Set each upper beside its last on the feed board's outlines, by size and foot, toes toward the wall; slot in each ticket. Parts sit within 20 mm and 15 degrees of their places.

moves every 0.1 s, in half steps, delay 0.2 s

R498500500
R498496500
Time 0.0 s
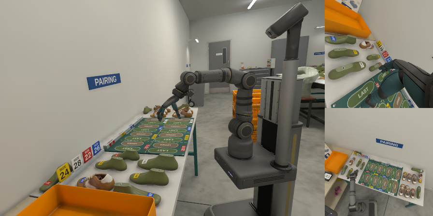C514 R504566446500600500401500488081t513490603i518589604m503590605e606530467

R498488500e500488500
R499476502e500476500
R500462502e500460500
R500450502e500450500
R500436500e500444500
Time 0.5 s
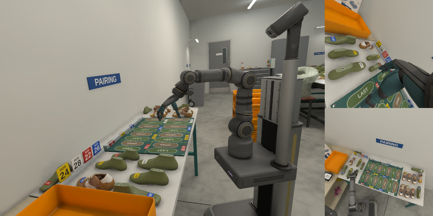C514 R504565446500600500401500488081t513490603i518589604m503590605e605529467

R498432500e498442500
R498434500e498442500
R498440500e498442500
R499442502e500442500
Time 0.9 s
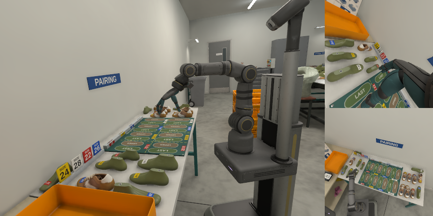C514 R504556446500600500401500488081t513490603i518589604m503590605e606521467

R499442502e500442500
R499442502e500442500
R498442500e500442500
R498442500e500442500
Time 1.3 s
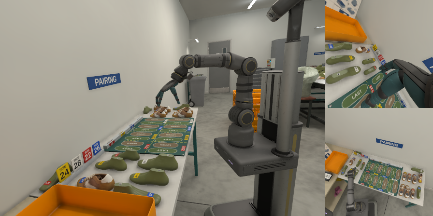C514 R504546446500600500401500488081t513490603i518589604m503590605e605511467

R498442500e500442500
R498442500e500442500
R498442500e500442500
R498444500e500442500
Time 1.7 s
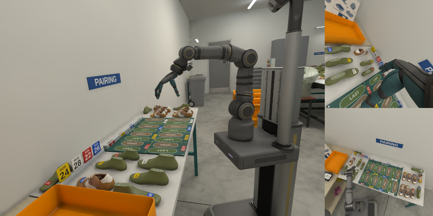C514 R504536446500600500401500488081t513490603i518589604m503590605e605502467

R500442502e500442500
R500444502e502442500
R499442502e502442500
R498448500e500442500
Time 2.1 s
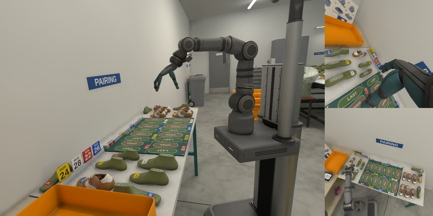C514 R504527445500600500401500488081t513490603i518589604m503590605e605493467

R498456500e502444500
R498470500e502460500
hold
hold
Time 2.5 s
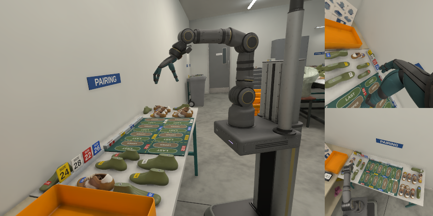C514 R504519446500600500401500488081t513490603i518589604m503590605e605484467

hold
hold
B501497499
B502491496
B503482492
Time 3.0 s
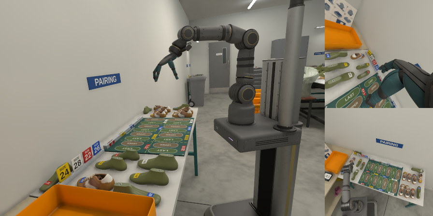C514 R504517445500600500401500488081t513490603i518589604m503590605e606481467

B505473488
B507464484
B509457480
B510450477
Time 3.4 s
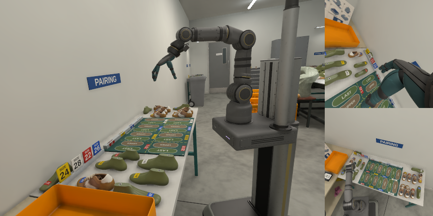C514 R502517454500600500400500490081t513490603i518589604m503590605e604481474

B510444475
B511438472
B512434470
B512431469
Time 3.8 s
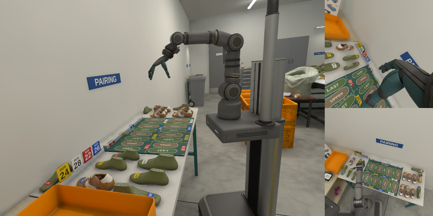C514 R495517481500600500400500497081t513490603i518589604m503590605e598481494

R499500502 B512429468
B513427467
B513427467
B513429468
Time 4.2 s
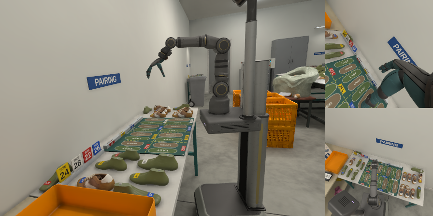C514 R489517520500600500400500506081t513490603i518589604m503590605e593481524

B512432470
B512436471
B511440473
B510445475
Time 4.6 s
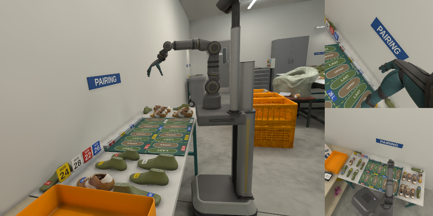C514 R486517561500600500401500515081t513490603i518589604m503590605e590481555

B509452478
B508459482
B506467485
B505475489
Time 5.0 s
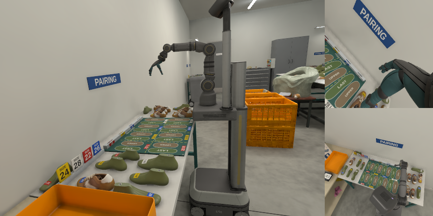C514 R486517593500600500402500522081t513490603i518589604m503590605e589481579

B503485493
B501493497
hold
hold
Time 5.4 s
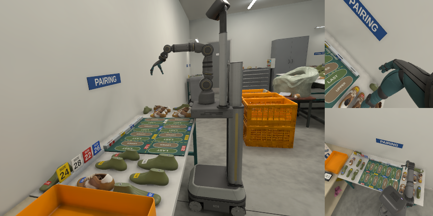C514 R487517608500600500403500525081t513490603i518589604m503590605e590481591

hold
hold
R496506509t500502501i500498501m500498500
R490516519t500507501i500493501m500492500
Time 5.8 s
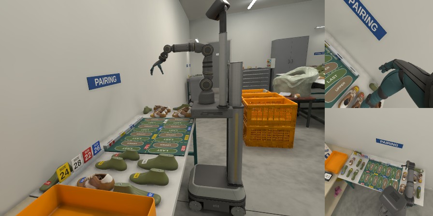C514 R488517608500600500403500526081t513490603i518589604m503590605e590481591

R480534536t500508501i500492501m500498500
R472550554t500511502i500493501m500495500
R462570573t500502500i500499500m500498500
R455582585t500503500i500497500m500495500
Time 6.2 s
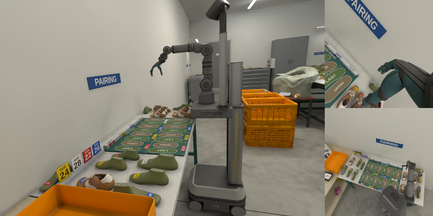C514 R486520611500600500403500526074t513497605i518581606m503585605e589481591

R450590592m500495500
R449592597500498500500t500507500i500496500m500497500
R449592597t501522499i500486500m500492500
R450594599t500503500i500498500m500498500
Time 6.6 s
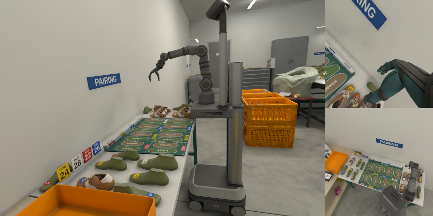C514 R479533624500600500403500525065t513501605i518578606m503580605e580481594

R450594599t500493499i500504499
R450594599m500502500
R449594597
R449594597m500501500
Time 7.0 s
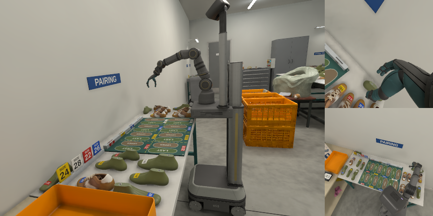C514 R471548640501600500403501525058t513506605i518575605m504577605e567484600

R449594597
R449594597500498502500
R451594596
R451596594
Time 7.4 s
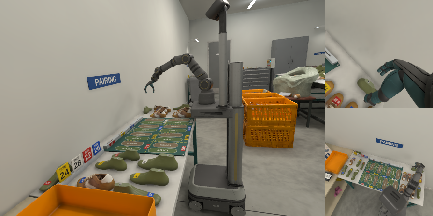C514 R463563655501600500403501525063t513501604i518577605m504578605e553492610

R452598592
R455598585
R462592573
R469582559
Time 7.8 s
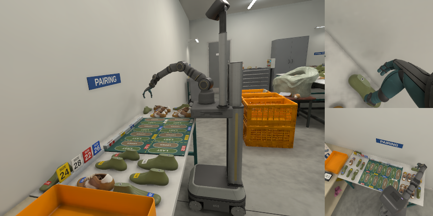C514 R455578670500600500403501524064t513501604i518578605m503578605e543507622

R479562540
R487544524
R494524510
hold
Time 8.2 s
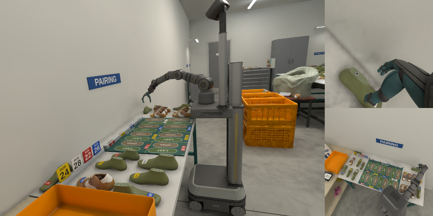C514 R450591680500600500403500524064t513501604i518578605m503578605e537525630

R500504500
hold
hold
hold
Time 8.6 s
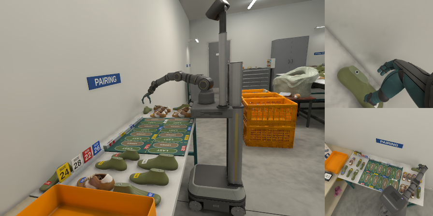C514 R450593681500600500403500524064t513501604i518578605m503578605e536528631

R498508499
R497520497500498500500
R496542493
R496562493
R499574494500498500500
R499576496
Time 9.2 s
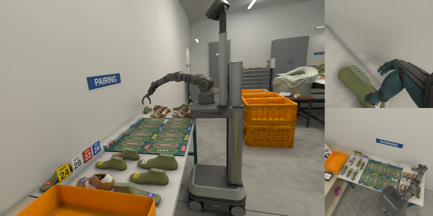C514 R449596680500600500403500523064t513501604i518578605m503578605e536529631

R500566498
R500556500
R500540500
R500526502
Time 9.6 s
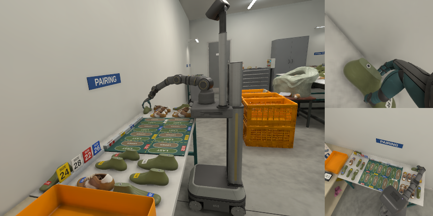C514 R449608679500600500403500522064t513501604i518578605m503578605e535536632

R500514502
hold
hold
hold
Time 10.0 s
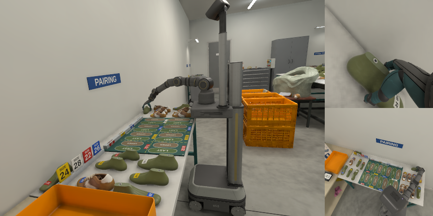C514 R449613679500600500403500522064t513501604i518578605m503578605e534540632

Rt500504500i500495500m500497500
Rt500507500i500493500m500495500
Ri500493500m500495500
Rt500506500i500494500m500495500
Rt500501500i500494500m500495500
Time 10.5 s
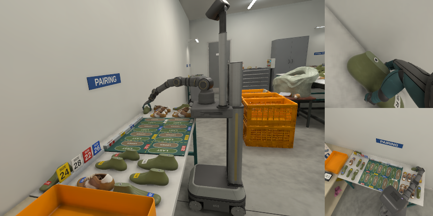C514 R449614679500600500403500522057t513504604i518573605m504575605e535540632

Ri500499500m500495500
Rm500495500
Rt500507500i500497500m500499500
Rt500517499i500490499m500497499
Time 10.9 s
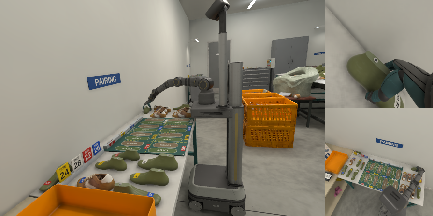C514 R449613679500600500403500522051t513505604i518570605m504569605e535540632

Rt501526496i500485498m500494498
R500498500t501527496i499484498m500492498
R500486500t502527495i499482497m500490498
R500470500
R502440500
R505412495500498500500
R515392478500492500500
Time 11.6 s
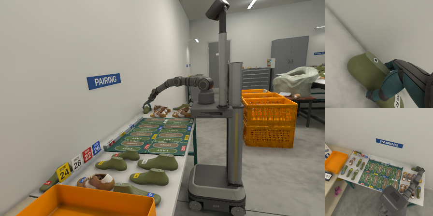C514 R449612679500600500403500522048t513509604i517568605m503569605e535539632

R531390457500484500500
R554408427500468500500
R572430400500454500500
R586456380500436498500
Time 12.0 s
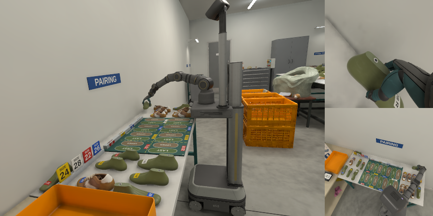C514 R451598677500600500402500519048t513509604i517569605m503569605e537526631

R592476371500424498500
R595488368498416499500
R595494368498410499500
R596496370498406500500
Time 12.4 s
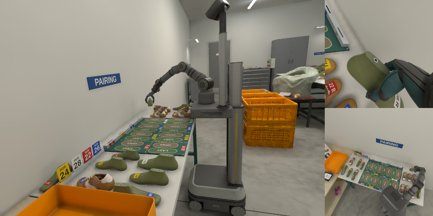C514 R463589660500600501401500490048t513509604i517568605m503569605e549507630

R594498370498406500500e538466489
R596498370498406500500e531468482
R596498370498410499500
R596500370498414499500
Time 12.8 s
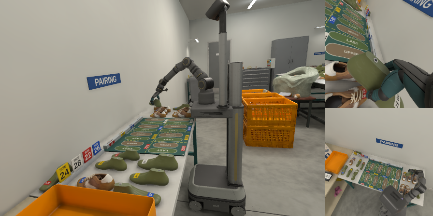C514 R478589640500600501417500444048t513509604i517568605m503569605e558500629

R593502374498422499500
R585506385498436499500
R573512402500452498500
R553516429500468498500
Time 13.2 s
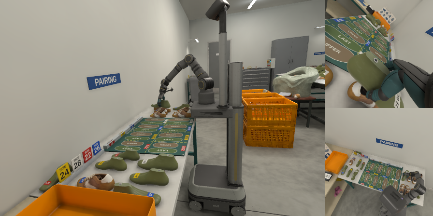C514 R493589619500600500452500412048t513509604i517568605m503569605e562495625

R534518455500480500500
R517514477
hold
hold
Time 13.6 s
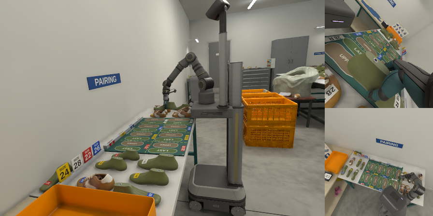C514 R503592606500600501473501404048t513509604i517568605m503569605e564492622

hold
hold
B498503500
Rt501526495 B491511500
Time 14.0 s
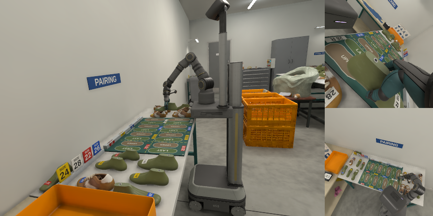C514 R504593604500600501474501403048t513509604i517568605m503569605e564492622

B481522500
R503496495500500500500 B471533500
B465541500
B461545500
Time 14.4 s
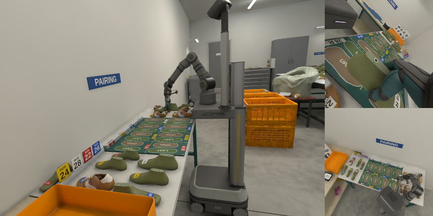C514 R507593598500600500474500403048t513508605i517568605m503569605e566492617

B461545500
B464541500
B471534500
B480524500
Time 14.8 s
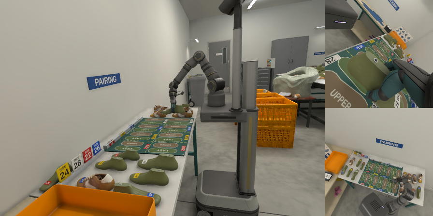C514 R518593575500600500474500403048t513509605i517568605m503569605e576493596

R497498505 B490513500
hold
hold
hold
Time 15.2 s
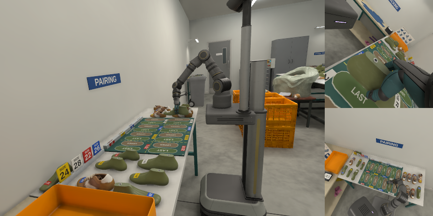C514 R523593565500600500474500403048t513509605i517568605m503569605e582493583

hold
R502504501
R504512507
R507528513
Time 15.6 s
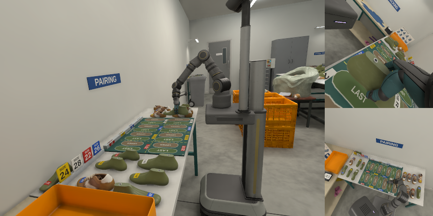C514 R522593565500600500474500403048t513509605i517568605m503569605e582492583

R508544515498502500500
R507556511
R504562507
R501560504
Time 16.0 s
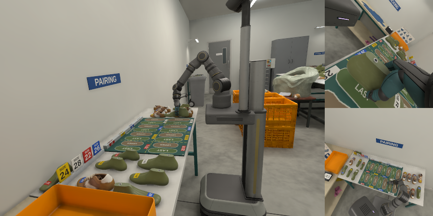C514 R523598567500600500474500403048t513509604i517568605m503569605e581494585

R500554502
R500544502
R500534500
R500522500
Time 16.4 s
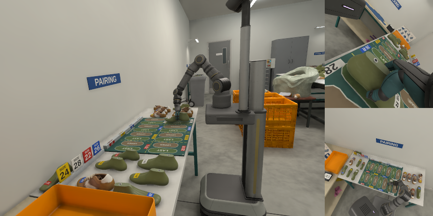C514 R523608568500600499473499404048t513509604i517568605m503569605e578500591

R500514500
hold
hold
hold
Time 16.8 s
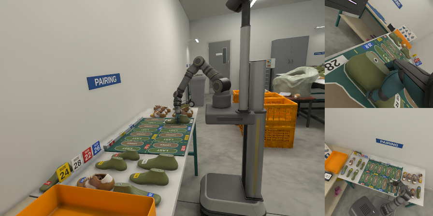C514 R523612568500600499474499404048t513509604i517568605m503569605e576503593

Rt500520497i500486498m500493499
Rt500507500i500495500m500498500
Rt500499500i500501500m500501500
R500496502t500499500i500501500m500501500
R500490500t500499500i500502500m500502500
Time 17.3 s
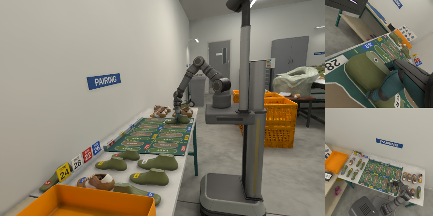C514 R523612568500600500474500404049t513508605i518569605m503570605e575504593

R500476500t500498500i500502500m500502500
R500452500t500494500i500505500m500505500
R501426504t500491500i500510500m500510500
R506406517t500493500i500508500m500507500
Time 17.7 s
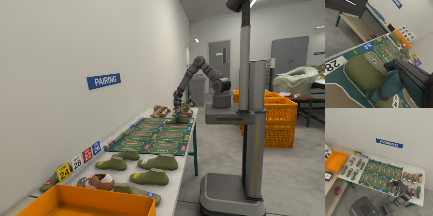C514 R523610568500600500473500404054t513505605i518572605m503572605e576503593

R511398536i500504500
R520410567500498500500
R530428596t500501500
R537452619t500501500
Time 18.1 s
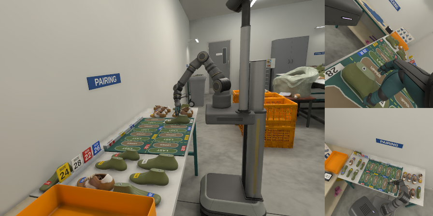C514 R524596571500600500473500404070t513497605i518580605m503580605e582495587

R540472632
R541486636500498500500
R542496638
R542500638502498500500
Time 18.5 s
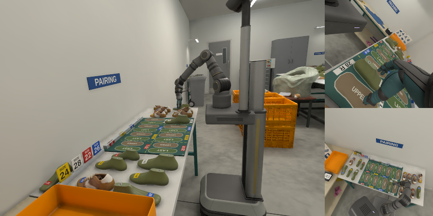C514 R530588589499600500474499403069t513498605i518580605m503580605e588492586

R541506636
R541516634502498500500
R540528628
R532542605
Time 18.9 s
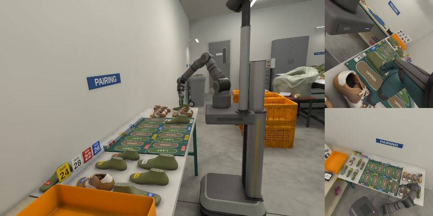C514 R537588611499600500475500403069t513498605i518580605m503580605e590497594

R524552581
R516552548
R508542525
R502526510502498500500
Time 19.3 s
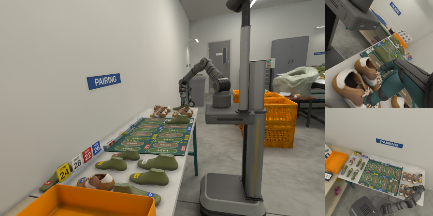C514 R542594628499600500476499403069t513498605i518580605m503580605e590506603

hold
hold
hold
hold
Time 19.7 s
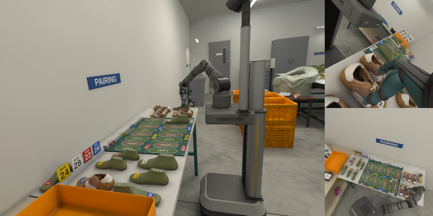C514 R543599630499600500477500403069t513498605i518580605m503580605e589510606

R500506498
R500514498
R499530496500502498500
R499542496
R497550497
R498552499
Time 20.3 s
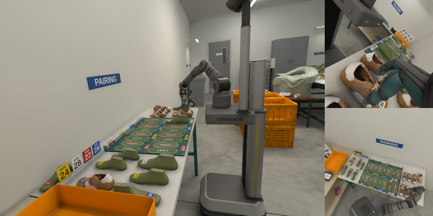C514 R543601629500600500477500403069t513498605i518580605m503580605e589511606

R498546500
R500540500
R500528500
R500518500
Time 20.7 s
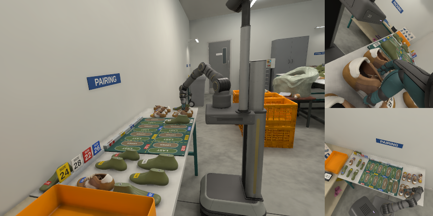C514 R543609629500600500476500403069t513498605i518580605m503580605e588516608

R500510500
hold
hold
hold
